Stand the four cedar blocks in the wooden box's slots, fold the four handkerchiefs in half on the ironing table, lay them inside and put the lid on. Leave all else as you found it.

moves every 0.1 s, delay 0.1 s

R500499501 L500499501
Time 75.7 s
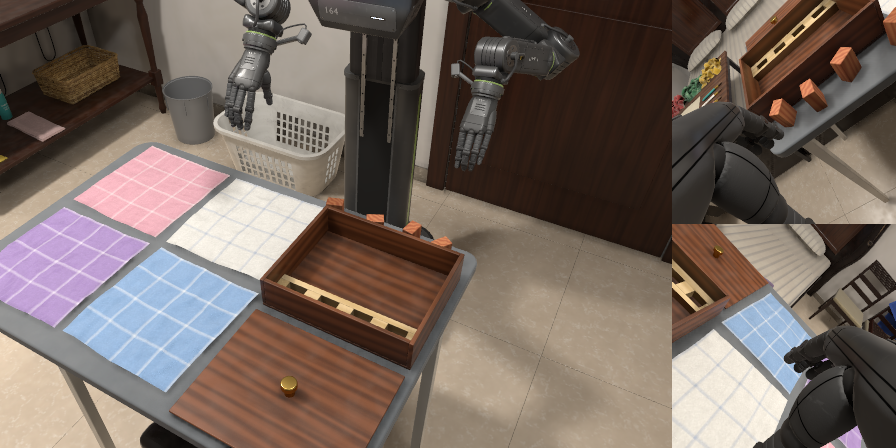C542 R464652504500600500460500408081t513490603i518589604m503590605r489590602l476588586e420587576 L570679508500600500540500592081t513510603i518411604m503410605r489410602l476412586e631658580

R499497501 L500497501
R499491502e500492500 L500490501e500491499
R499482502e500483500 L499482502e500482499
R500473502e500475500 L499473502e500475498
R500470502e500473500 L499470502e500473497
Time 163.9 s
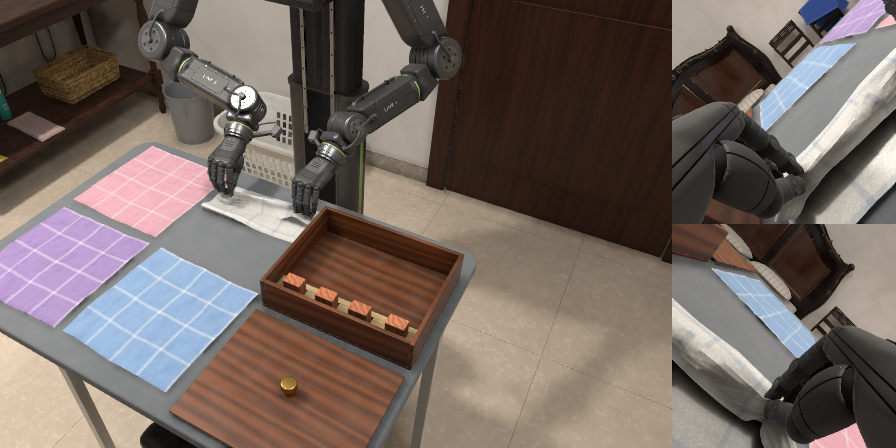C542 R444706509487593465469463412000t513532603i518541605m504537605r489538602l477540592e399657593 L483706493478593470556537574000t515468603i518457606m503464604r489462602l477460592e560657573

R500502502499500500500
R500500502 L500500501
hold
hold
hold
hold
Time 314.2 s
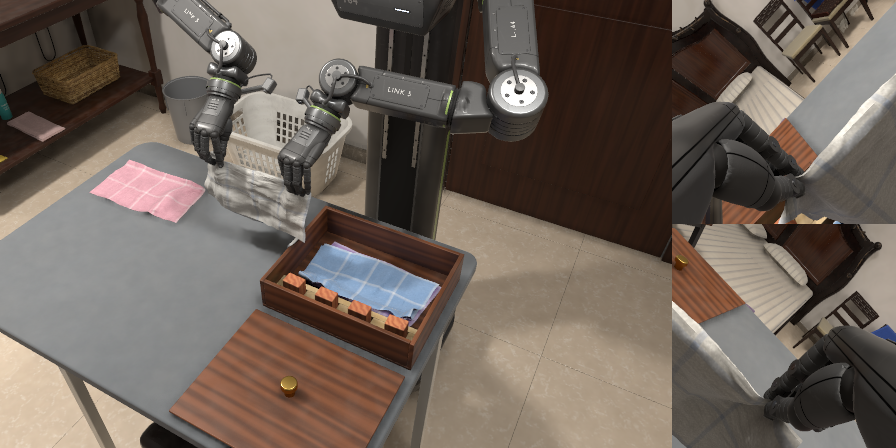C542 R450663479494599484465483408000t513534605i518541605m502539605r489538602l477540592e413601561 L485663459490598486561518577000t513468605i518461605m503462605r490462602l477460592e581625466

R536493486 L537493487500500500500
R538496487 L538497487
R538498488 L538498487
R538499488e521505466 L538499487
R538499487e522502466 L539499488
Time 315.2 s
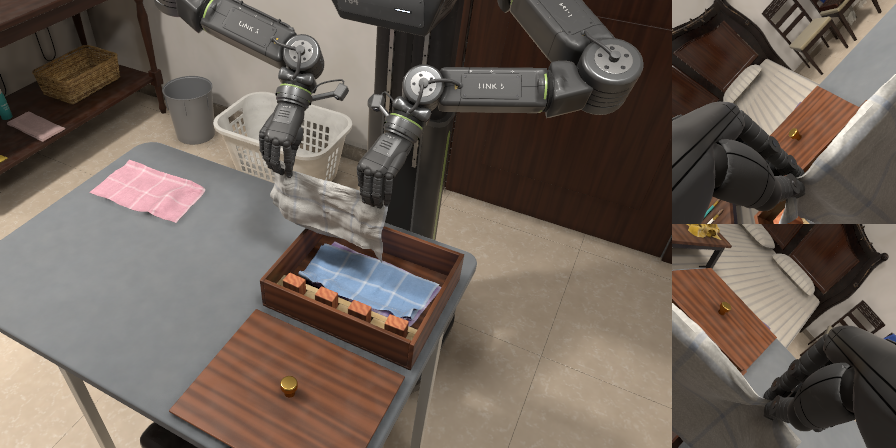C542 R483661466494599484466483408000t513534605i518541605m502539605r489538602l477540592e432598530 L519661446489598486561518577000t513468605i518461605m503462605r490462602l477460592e615614472

R531500494e530485474 L531500494
R529501497e527492479 L530501497
R527502500e523500484 L528502500
R526503503e521498486 L526503503
R523504505e521496487 L523505505
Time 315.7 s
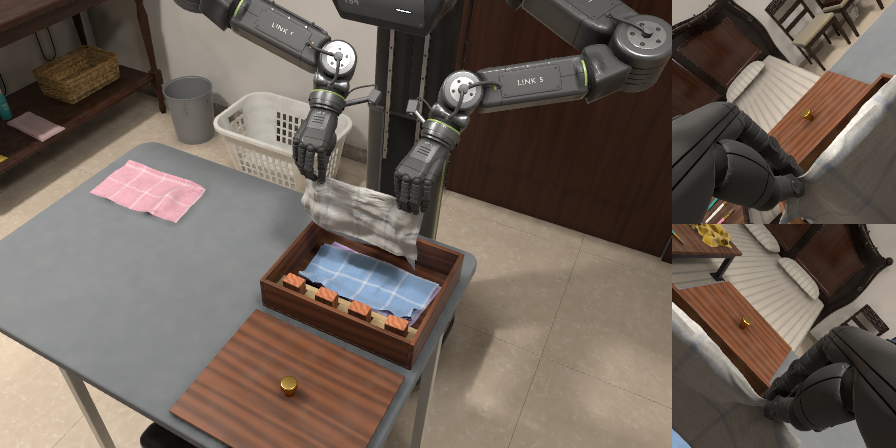C542 R497662463494599484466483408000t513534605i519541605m502539605r489538602l477540592e444594521 L533662443489598486561518577000t513468605i518461605m503462605r490462602l477460592e627607478

R520506506e520494488 L520507506
R515508507e517499491 L516508506
R511510508e514501493 L512510507501500500500
R508511508501500499500e510499495 L508511507
R505512508e508499496 L506512508501500499500
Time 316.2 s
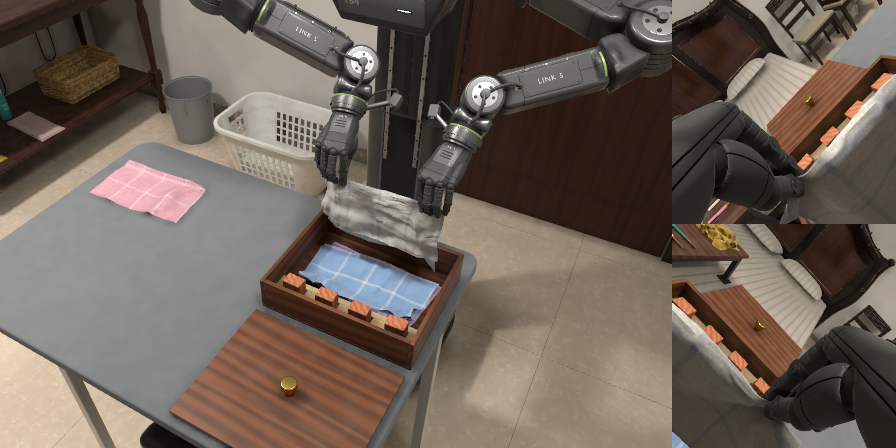C542 R505665466494599484466483408000t513534605i519541605m502539605r489538602l477540592e451593517 L541665445489598486561517577000t513468605i518461605m503462605r490462602l477460592e632605482

R503511508e507503497 L505511507
R503510507e505506498 L504510507
R502509506e503507499 L503509506
R502507505e503505499 L502507505
R501504504 L501504503
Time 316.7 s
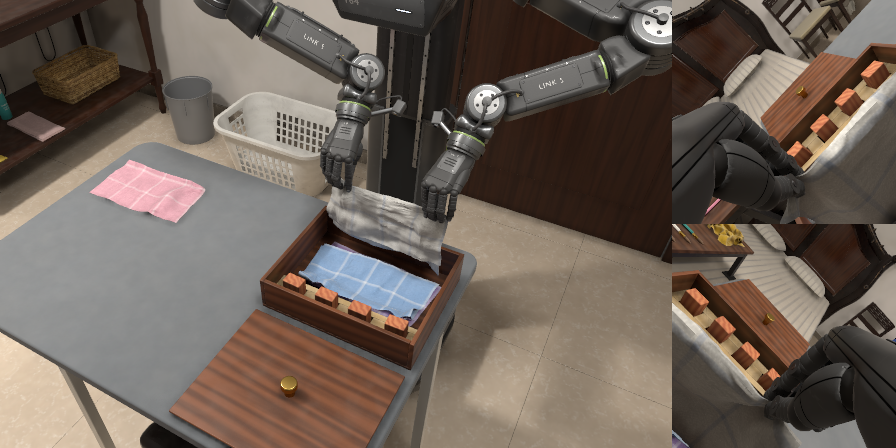C542 R507670468495599485466484407000t513534605i519541605m502539605r489538602l477540592e453595516 L543671448490599487561516578000t513468605i518461605m503462605r490462602l477460592e632605483

R500502503
L500500502
hold
hold
hold
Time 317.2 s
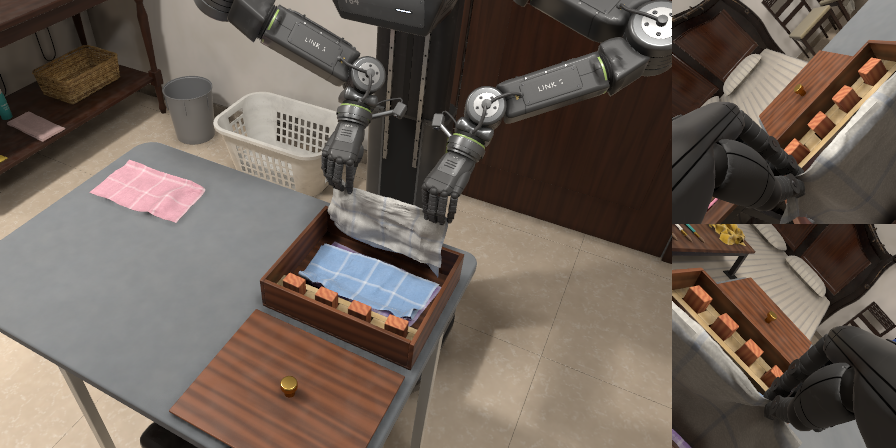C542 R507671469495599485466484407000t513534605i519541605m502539605r489538602l477540592e453595516 L543672448490599487561516578000t513468605i518461605m503462605r490462602l477460592e632606483

hold
R498499503 L499499502
hold
hold
L499499502
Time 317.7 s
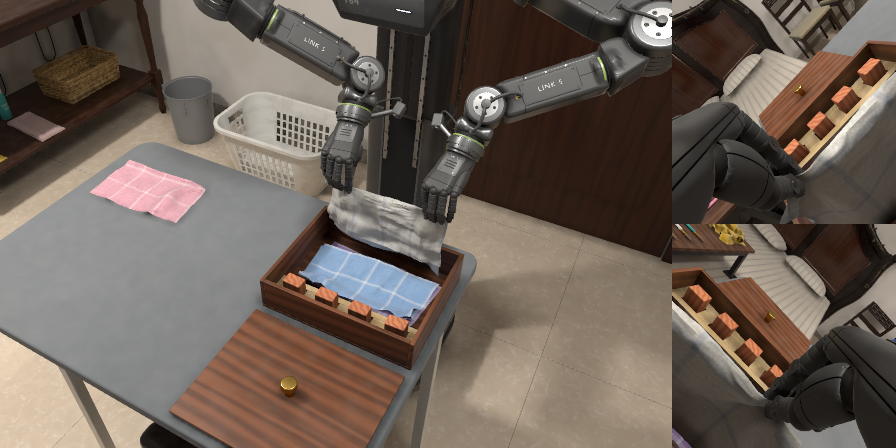C542 R507671469495599485466484407000t513534605i519541605m502539605r489538602l477540592e453595516 L543671449490599487561516578000t513468605i518461605m503462605r490462602l477460592e632606483

R499500502
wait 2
R500501503501500500500 L501501503
R501503505 L502503505500500499500
R503505507 L503505507501500499500
R504507509501500500500 L504507509
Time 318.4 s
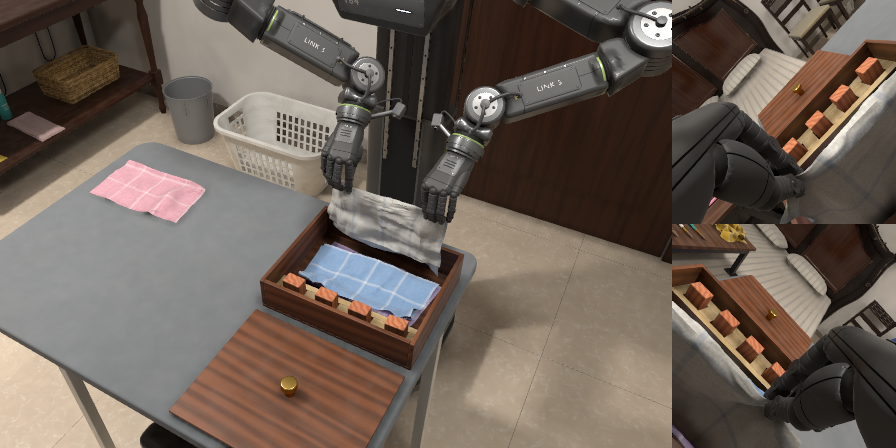C542 R507672470495599486466485407000t513534605i519541605m502539605r489538602l477540592e453596516 L544673450491599488561515578000t513468605i518461605m503462605r490462602l477460592e632606483

R505510510 L504510510501500499500
R505513510501500500500 L504513510501500499500
R502515505502500499500 L501515505501500499500
R499516499 L498516499502500499500
R495517492502499499500e502506500 L495516493502500498500
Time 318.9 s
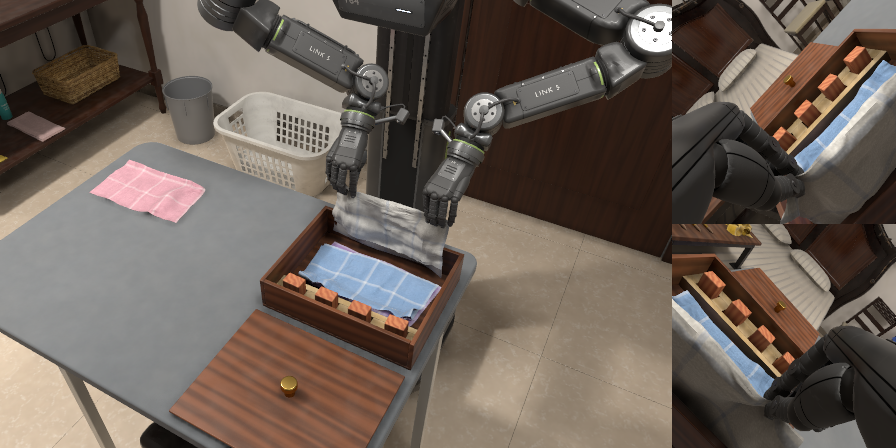C542 R509679472495599489466488407000t513534605i519541605m502539605r489538602l477540592e455600516 L545679452492599490561513578000t513468605i518461605m503462605r490462602l477460592e632608483

R492516488502499499500 L493516489502500498500
R491515487503500499500 L491515487502500498500
R491515486503500499500 L491514486502500498500
R490514486503500499500 L491514485502500498500
R490514486502500499500e499513503 L491514485502500498500
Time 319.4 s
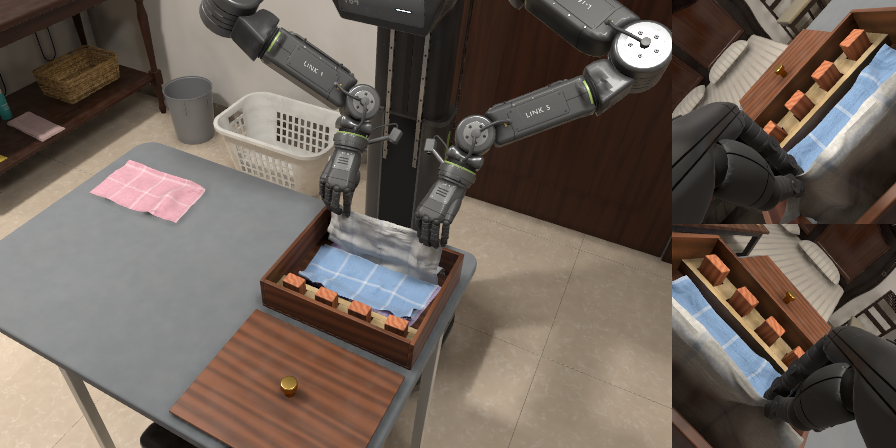C542 R505686466497600493466492406000t513534605i519542605m502539605r489538602l477540592e455603516 L541686446495600494562508578000t513468605i518460605m503462605r490462602l477460592e626614480

R490514486502500499500e496519506 L491514485502500498500
R490515486503500498500e496524508 L491514486502500498500e483507489
R490515485503500498500e497525508 L491514486502499498500
R490514485503500499500e499524508 L490514485502500498500
R490514485503500499500e502523507 L491514485503500498500
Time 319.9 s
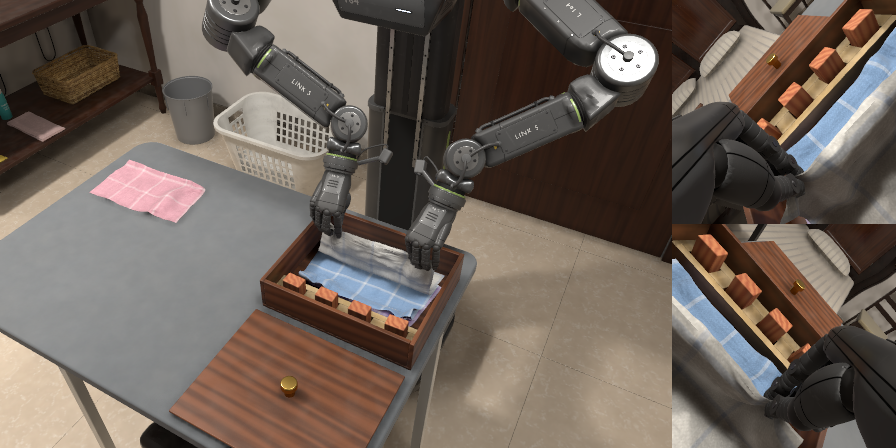C542 R501693459499600498466498406000t513534605i519542605m502539605r489538602l477540592e454613519 L537693439498600497561503579000t513468605i518460605m503462605r490462602l477460592e619617476

R490514486503500499500 L491513485503500498500
R490515486503500499500 L491513486503500498500
R490514486502500499500 L491513486503500498500
R491513487502500499500 L492512487502500497500
R492510488502500499500 L493511488502500498500
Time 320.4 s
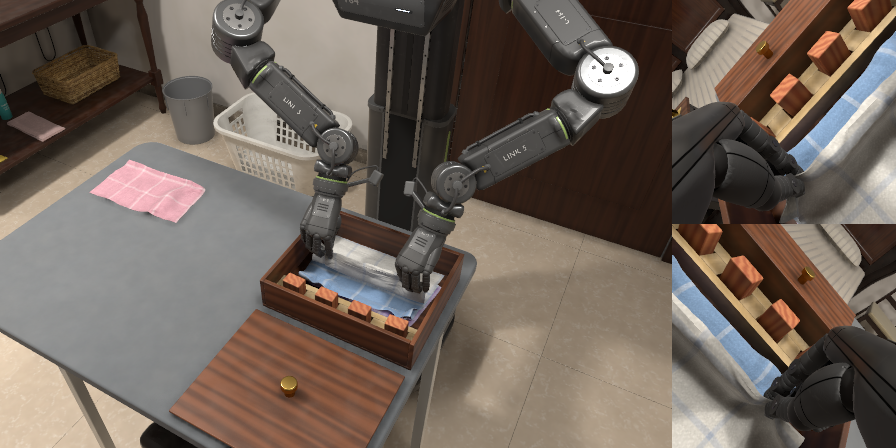C542 R497700452501600503466503406000t513534605i519542605m502539605r489538602l477540592e457619520 L533700432502600503562497579000t513468605i518460605m503462605r490462602l477460592e611620472

R493508491503500499500e508511502 L494509490502500498500
R494507493502500499500e507513503 L495507492502500498500
R496505495502500499500e506512503 L496505494
R497504496e506509502 L497504496
R498502498 L498502498500500499500
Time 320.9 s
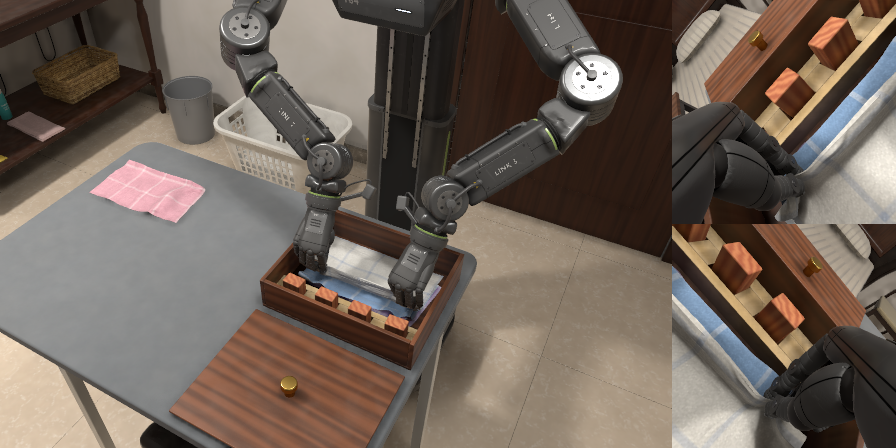C542 R495703448502600507466508406000t513535605i519542605m502539605r489538602l477540592e460623521 L531703428504600505561493579000t513468605i518460605m503462605r490462602l477460592e605622470

hold
L500499501
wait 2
R499498502499501500500t505534480i496480489m502492495r500501500l499502500 L500498502499500501500t505466480i497518490m501508495r500499500l500499500
R500497502497501500500t502518491i498494497m501502498r500507500l498507501e498505503 L501497502498500502500t502481491i499504498m500498498r499493500l499495500
R500497502496501501500t500497499i499508500m500511500r500513500l498516501e497508506 L501497502497500503500t500502499i500490501m500489501r499485500l499486501
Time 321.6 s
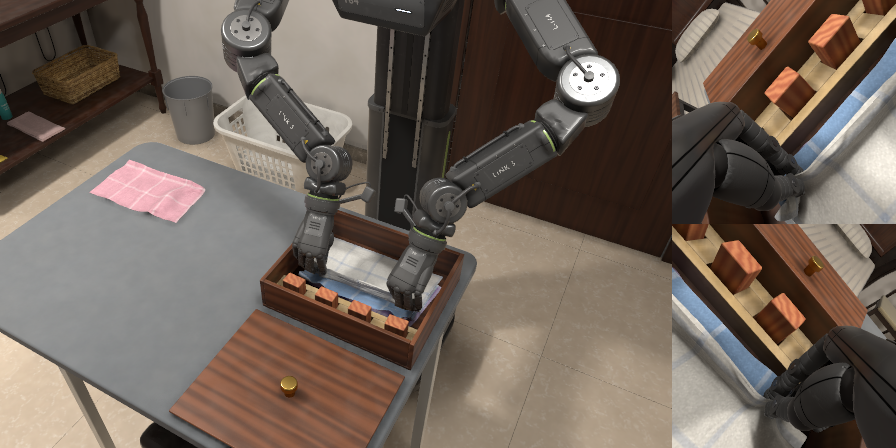C542 R495703448502600506466507406000t513535605i519542606m503540605r489539602l477541592e460624521 L531703427504600505561494579000t513467605i518460605m504461605r490461602l477459592e605622470

R500496502495500501500t500488500i500513501m500514501r500514500l500515500 L500496502496500503500t499510500i500486500m500487500r500487500l500486500
R499496501495500502500t499485501i499512500m501514501 L499496501496500503500t499513500i499486499m500486500r501493499
R499495500495500502500i499508499r500506500 L499495500496500503500t500509501i499491500m500491500r501495500l501495499
R498496499495500502500t500496500i499501499m500503500 L499495499496500504500t500503500i499497500m500496500l500497500
R498495498494500502500m500499500l501501500 L498495498495500504500i500501500l500498500
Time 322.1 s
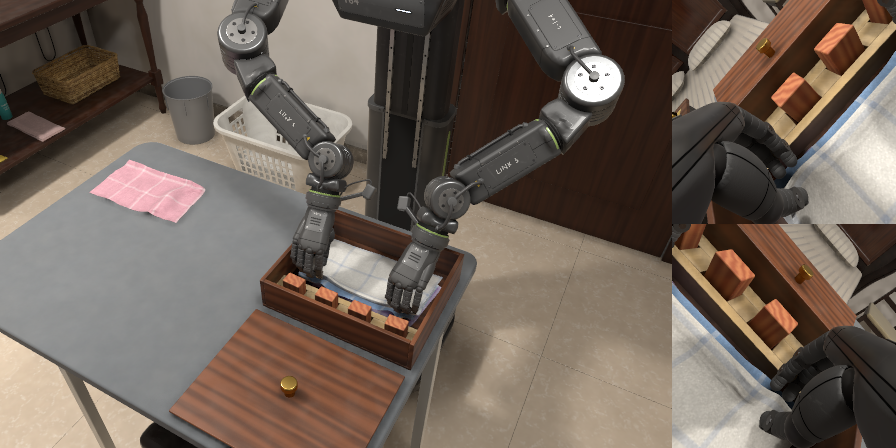C542 R494702447500600499465499406022t512523605i517557605m504557605r489555602l476557592e458626523 L531702427499600499562501579021t512477604i518443605m503444605r490446602l477444592e608623472

R498495497494500502500t500501500 L497495497495500504500
R497495497494500502500 L497495497495500503500
R496495497495500502500 L497495496496500503500
R496494496495500502500 L497494496496500503500
R496492496496500501500 L496492496496500503500
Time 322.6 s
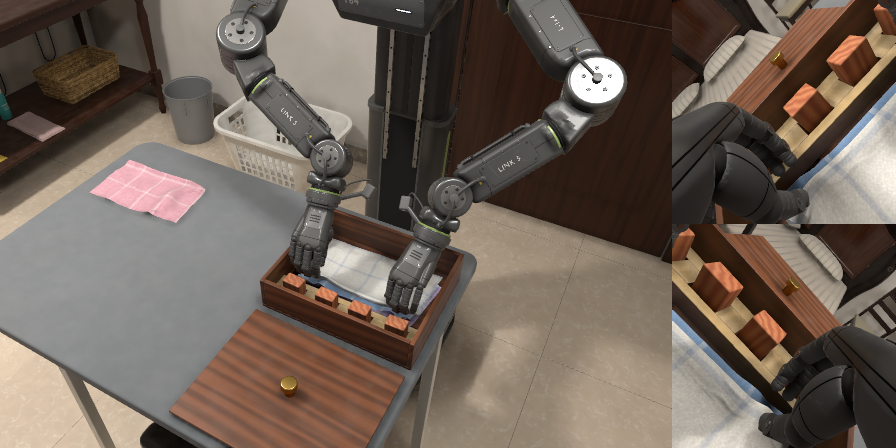C542 R493700445496600491465490407020t512523604i517555605m504555605r489556602l477558592e457626523 L530700425494600492561510578020t512477604i518445605m503444605r490445602l477443592e609624473

R497490496497500501500 L497490496497500502500
R497486497 L497486497
R497482497 L497482497
R498478499499500500500 L498478499
R499477500 L499477500
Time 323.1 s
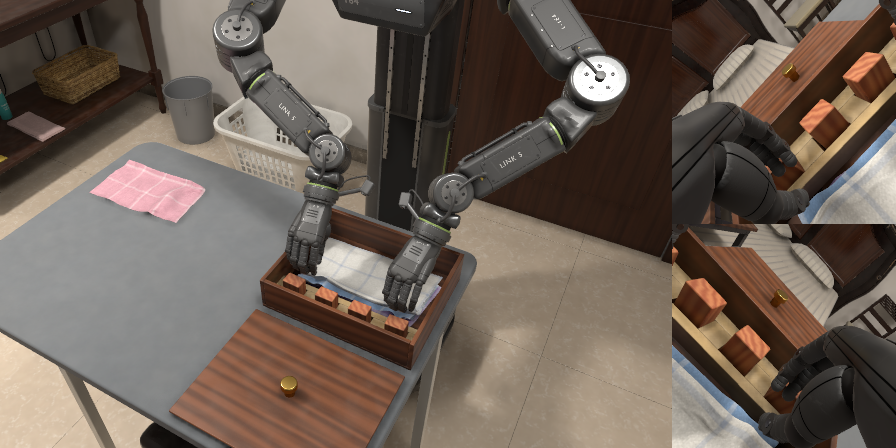C542 R492694443495599487466487407020t512523605i517555605m504555605r489556602l477558592e455623523 L528695423491599489561514578020t512477604i518445605m503444605r490445602l477443592e610622472

R500479501 L500478502
R500483502 L500483502
R499489502 L500489501
hold
hold
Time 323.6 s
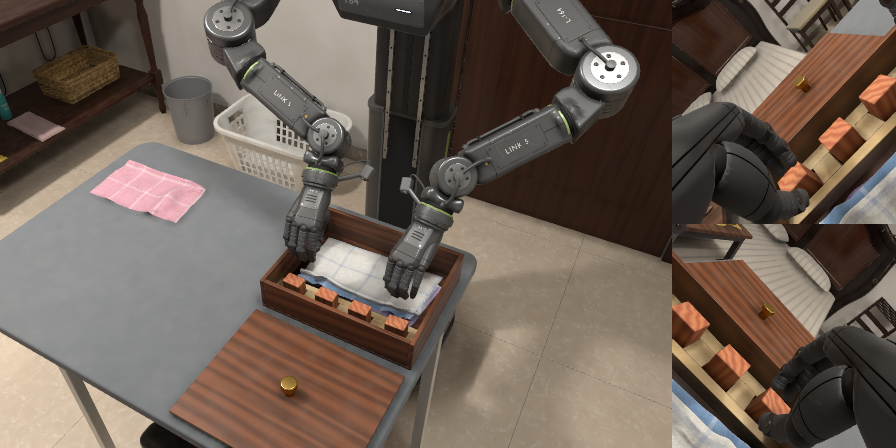C542 R492687443495599487466486407020t512523605i517555605m504555605r489556602l477558592e452620523 L528687422492599489561514578020t512477604i518445605m503444605r490445602l477443592e612619472

hold
B500499500
B500493500
B500482500
B500469500
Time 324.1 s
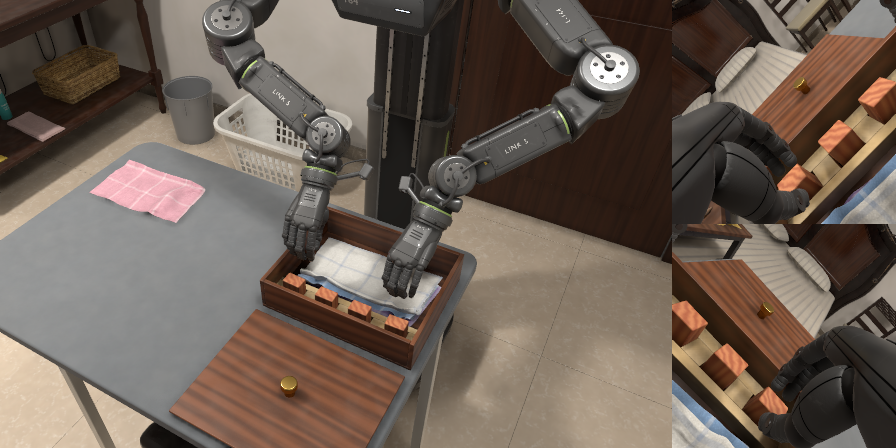C542 R490687444495599487466486407020t512523605i517555605m504555605r489556602l477558592e449620524 L527687423491599490561514578020t512477604i518445605m503444605r490445602l477443592e609619473

L495498504499500500500 B500458500
B500449500
R498499502 B500442500
L501499501 B500437500
B499436500
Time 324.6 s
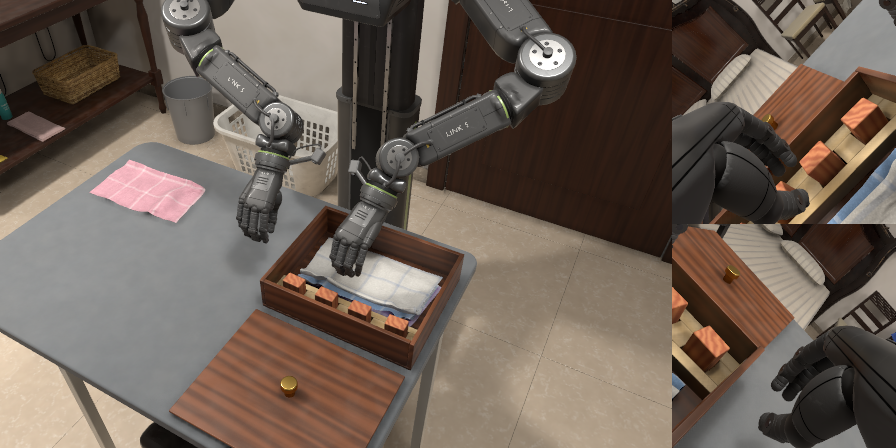C542 R464687458495599487466486407020t512523605i517555605m504555605r489556602l477558592e425620538 L501687438491599489561514578020t512477604i518445605m503444605r490445602l477443592e584619487

B499438499
B500443499
B500450500
B500459500
B500470500
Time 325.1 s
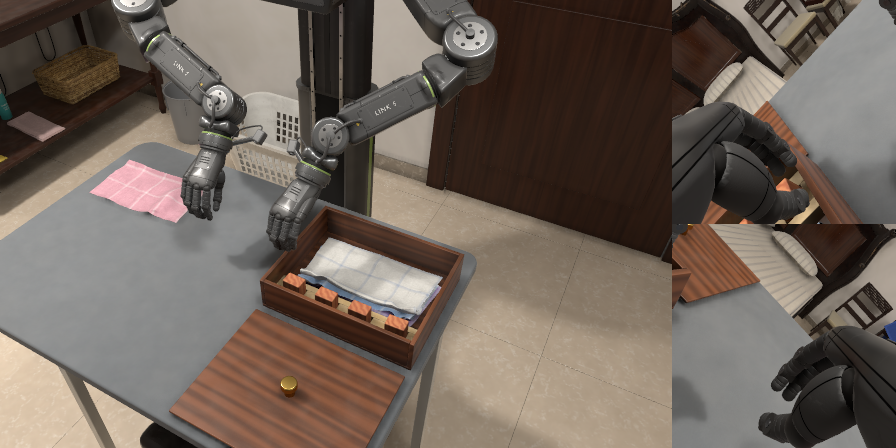C542 R438687473496599487465486407020t512523605i517555605m504555605r489556602l477558592e400620553 L475687453491599489561514578020t512477604i518445605m503444605r490445602l477443592e559619502

B500483500
hold
hold
hold
hold
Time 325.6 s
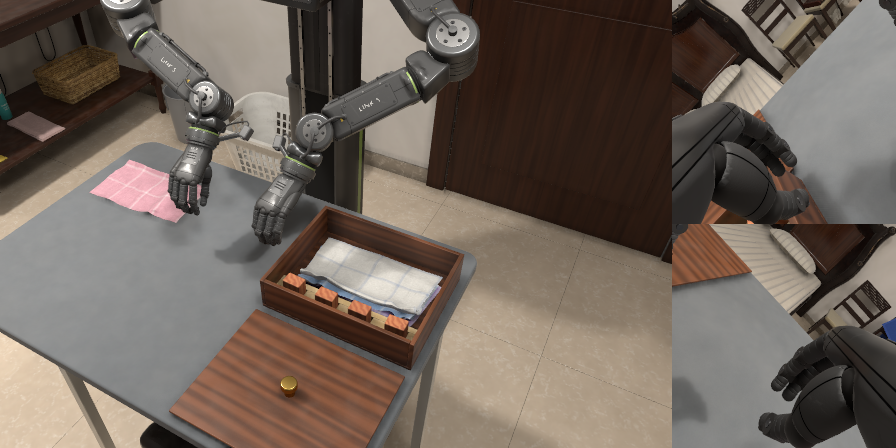C542 R436687474495599487466486407020t512523605i517555605m504555605r489556602l477558592e396620555 L472687454491599489561514578020t512477604i518445605m503444605r490445602l477443592e555619504

hold
hold
hold
hold
hold
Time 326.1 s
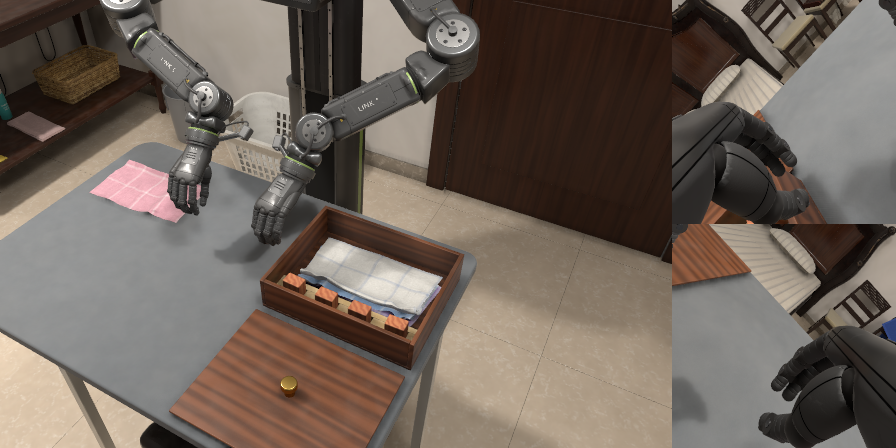C542 R435687475495599487465486407020t512523605i517555605m504555605r489556602l477558592e396620555 L471687454491599489561514578020t512477604i518445605m503444605r490445602l477443592e555619504

hold
hold
L499499502
R498499503t500496500i500504500m500505500r500504500l500504500 L498499503t500505500i500495500m500495500r500494500l500494500
R495499507t500490500i500510500m500510500r500510500l500510500 L495499507t500509500i500491500m500491500r500490500l500490500
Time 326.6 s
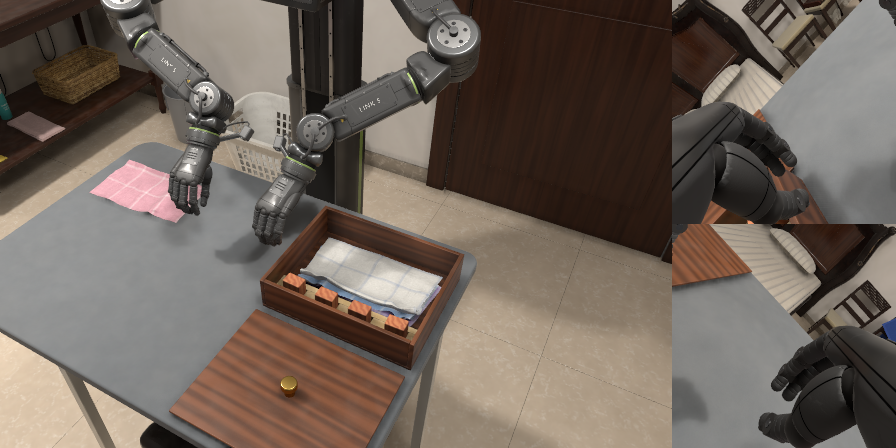C542 R435687475495599487465486407021t512523605i517556605m504556605r489557602l477559592e396620555 L472687455491599489561514578022t512478604i518444605m503443605r490443602l476441592e555619504

R490499513 L490499512
R483500519501500500500 L483499519500500499500t500505500i500495500
R477500525 L477500525501500499500
R471500531501500499500e468496520 L472500531
R468500536501500499500e465494524 L468500535501500499500
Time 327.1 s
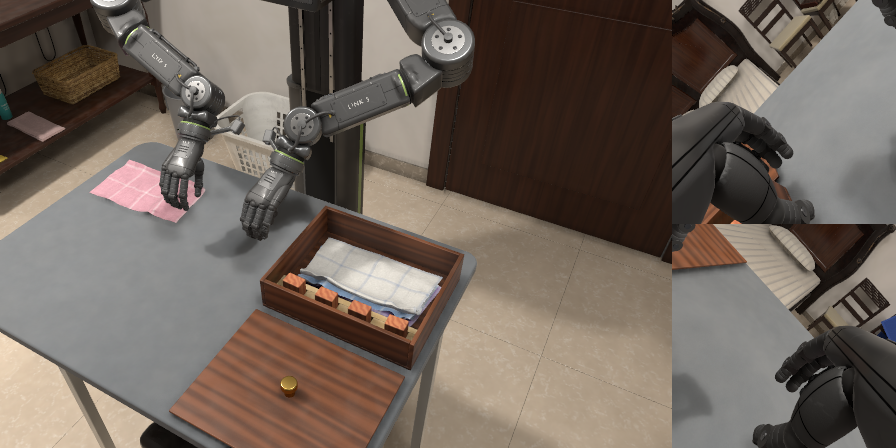C542 R426687485496599488465487407039t512514604i517565605m503565605r489566602l477567592e386620561 L462687464492599490561513578038t512486604i518435605m503435605r490435602l476433592e551623504

R465501538502500499500e464493528 L466500538501500499500
R465501539e465494531 L465500539501500499500
R464501539e467494533 L465500539501501499500
R464500539502500500500e468492535 L465500539502501499500
R464500539e471491536 L465500539
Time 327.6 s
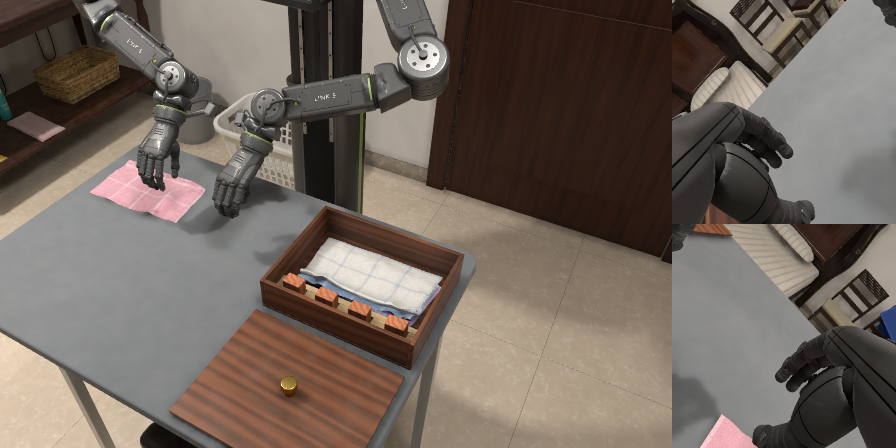C542 R412688500496599489466489407039t512513604i517565605m503565605r489566602l477567592e370617575 L448688480493599492562511578038t512486604i518435605m503435605r490435602l476433592e540630503

R466501540502500499500e473490537 L466501540501500499500
R468502541502500499500 L468502541501500498500
R470503543503500499500 L470503543502500498500e465515505
R472504544 L472504544e466515507
R474505545503501499500 L474504545502500499500e466515510
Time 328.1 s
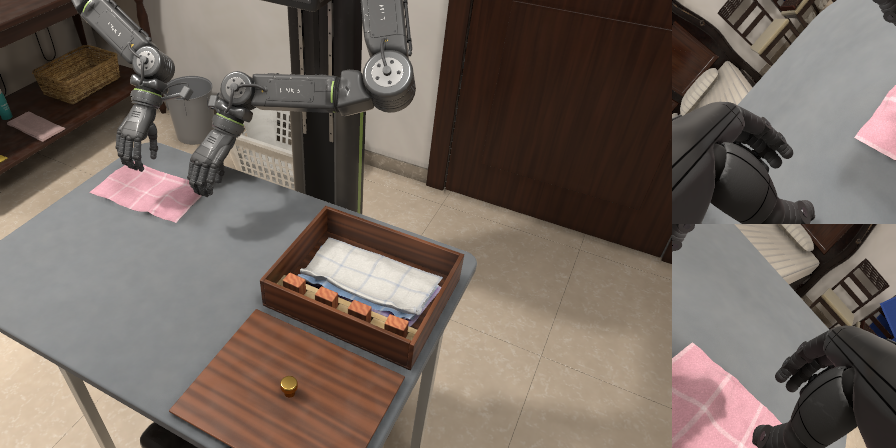C542 R396689521498600493465492406039t512513604i517565605m503565605r489566602l477567592e359613594 L433689500496600494562507578038t512486604i518435605m503435605r490435602l476433592e525638505

R475506545 L475505545502500499500e467516512
R476506545503500499500 L476505544502500499500e467515514
R477506542 L477505542502501499500e464504506
R481507536502500500500 L481507536e461486494
R487512527502500500500 L488512527501500499500e469485494
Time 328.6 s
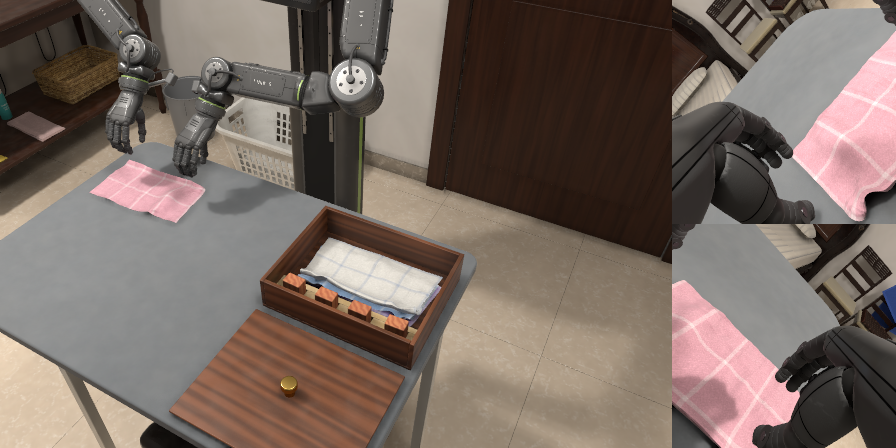C542 R386692538499600496465495406039t512513604i517565605m503565605r489566602l477567592e354610613 L423692518497600497562504578038t512486604i518435605m503435605r490435602l476433592e509641509

R493515518502500499500 L494516517501500499500
R498516512 L499516510502500499500
R501512507501500500500 L501512506
R502507504 L502506504
hold
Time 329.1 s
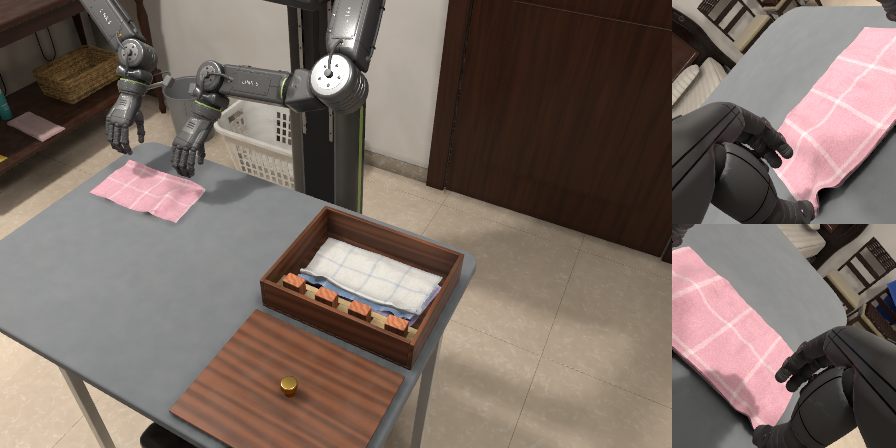C542 R384698544499600498465498406039t512513604i517565605m503565605r489566602l477567592e354611616 L421698523499600498562502578038t512486604i518435605m503435605r490435602l476433592e504640510

hold
L501500500
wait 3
R503499499 L502499500
L503499499
hold
L502500500
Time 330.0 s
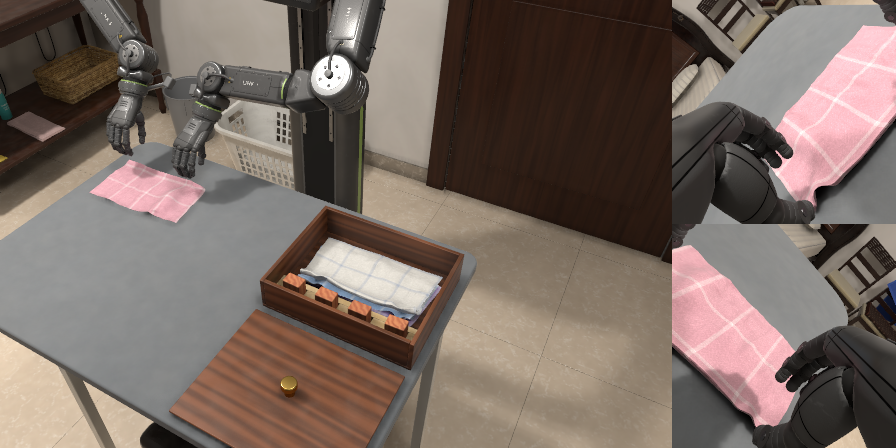C542 R384698544500600498465498406039t512513604i517565605m503565605r489566602l477567592e354611616 L421698523499600498562502578038t512486604i518435605m503435605r490435602l476433592e505640510

hold
hold
R501500500
R501504499 L501504500500499500500
R501509498500499500500 L501509500
R501515497500498500500 L500515500500498500500
